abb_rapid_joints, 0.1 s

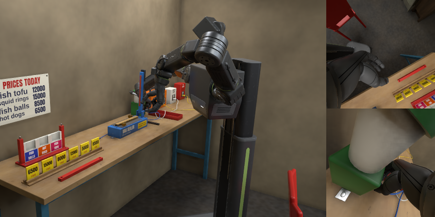R joints 14 95 -54 72 72 -71 134, 233 -735 47, 6 -6 -100, -78 -63 -1, 21, tips 14 22 104, 20 56 105, 5 56 105, -9 35 50, -19 34 45. L joints 139 39 -118 134 103 -69 -128, 412 104 302, 71 -34 -61, 45 -45 77, 26, tips 12 -20 105, 20 -59 105, 5 -58 105, -9 -34 56, -18 -33 50. Torso joints 682. Base. Camera 680 1319 627, -27 -93 -26, -96 26 4
T_ROB_R: MoveAbsJ [13.5,94.9,-54.1,72.5,72.3,-70.5,133.9], vmax, fine, tool0;
T_ROB_R: g_MoveTo 20.7;
T_ROB_R: Set_thumb [13.7,22.4,104.5];
T_ROB_R: Set_index [20.4,55.6,105.3];
T_ROB_R: Set_middle [4.5,55.8,105.4];
T_ROB_R: Set_ring [-8.6,35.3,50.2];
T_ROB_R: Set_little [-18.6,34.4,44.9];
T_ROB_L: MoveAbsJ [138.8,38.6,-118.1,133.6,103.2,-68.8,-127.7], vmax, fine, tool0;
T_ROB_L: g_MoveTo 26.4;
T_ROB_L: Set_thumb [12.4,-19.5,104.7];
T_ROB_L: Set_index [19.9,-58.5,105.2];
T_ROB_L: Set_middle [5.0,-58.4,105.5];
T_ROB_L: Set_ring [-8.5,-34.0,55.5];
T_ROB_L: Set_little [-18.0,-32.5,50.0];
Set_torso [682.1];
Set_base [0.0,0.0,0.0];

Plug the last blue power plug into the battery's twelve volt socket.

T_ROB_R: g_MoveTo 18.2;
T_ROB_R: Set_thumb [13.0,23.2,104.5];
T_ROB_R: Set_index [19.7,54.5,105.3];
T_ROB_R: Set_middle [5.5,55.2,105.3];
T_ROB_R: Set_ring [-8.7,34.0,53.6];
T_ROB_R: Set_little [-17.6,32.6,48.9];
T_ROB_L: g_MoveTo 26.2;
T_ROB_L: Set_thumb [12.5,-19.4,104.6];
T_ROB_L: Set_index [19.9,-58.3,105.2];
T_ROB_L: Set_ring [-8.5,-34.0,55.6];
T_ROB_L: Set_little [-17.4,-32.6,49.3];
